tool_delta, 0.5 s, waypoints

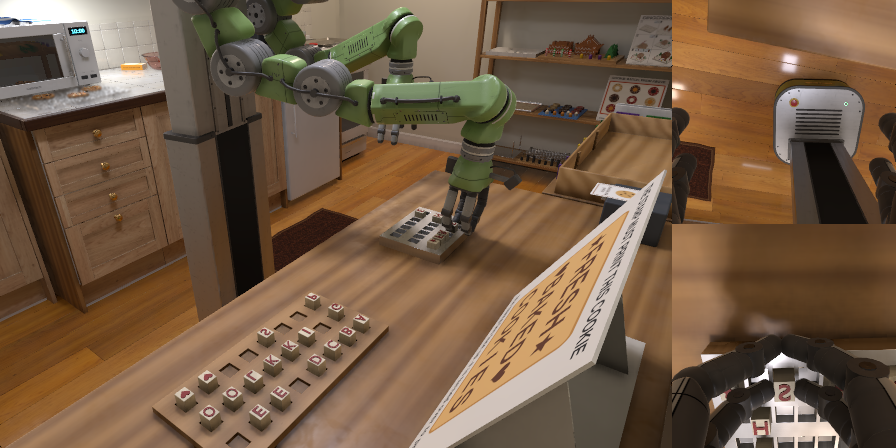R 247 447 855, -7 100 5, -60 0 -80, 0, tips 18 -8 146, 18 5 146, -18 14 146, -18 -14 146. L 158 359 1226, 0 100 0, -46 0 -89, 126, tips 18 74 147, 18 -74 147, -18 -74 147, -18 74 147. Base. Camera 486, -1 46 89, 100 2 0

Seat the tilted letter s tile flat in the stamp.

R500499502500500500500t500502499i500496498m500496499r500504499 L500500500500500500500 B500500500
